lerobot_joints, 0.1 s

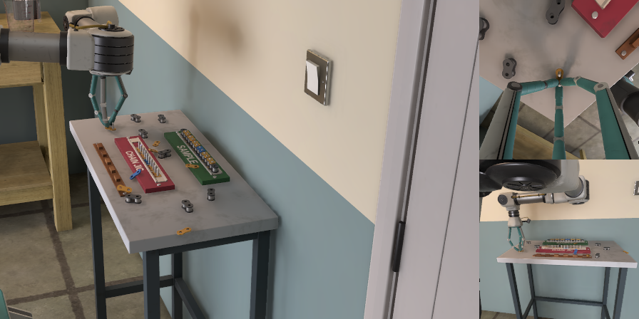R joints 88 20 -93 113 85 -87 -93, 483 58 20, 0 1 -100, -99 -11 0, 4, tips 0 -8 200, 8 4 200, -7 4 200. Torso joints 349. Base. Camera 13 -1834 756, 39 83 -40, 91 -41 3
{"j1.pos": 88.4, "j2.pos": 19.8, "j3.pos": -93.0, "j4.pos": 113.4, "j5.pos": 84.7, "j6.pos": -87.4, "j7.pos": -92.7, "grip.pos": 2, "thumb_x.pos": 0.0, "thumb_y.pos": -7.9, "thumb_z.pos": 199.9, "index_x.pos": 8.1, "index_y.pos": 4.5, "index_z.pos": 200.0, "middle_x.pos": -6.5, "middle_y.pos": 3.7, "middle_z.pos": 200.4, "t1.pos": 348.6, "forward.pos": 0.0, "left.pos": 0.0, "turn_left.pos": 0.0}

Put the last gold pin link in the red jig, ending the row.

{"j1.pos": 88.4, "j2.pos": 19.8, "j3.pos": -93.0, "j4.pos": 113.4, "j5.pos": 84.7, "j6.pos": -87.4, "j7.pos": -92.7, "grip.pos": 0, "thumb_x.pos": 0.0, "thumb_y.pos": -4.9, "thumb_z.pos": 198.4, "index_x.pos": 3.1, "index_y.pos": 1.5, "index_z.pos": 197.6, "middle_x.pos": -1.1, "middle_y.pos": 0.7, "middle_z.pos": 197.9, "t1.pos": 348.6, "forward.pos": 0.0, "left.pos": 0.0, "turn_left.pos": 0.0}
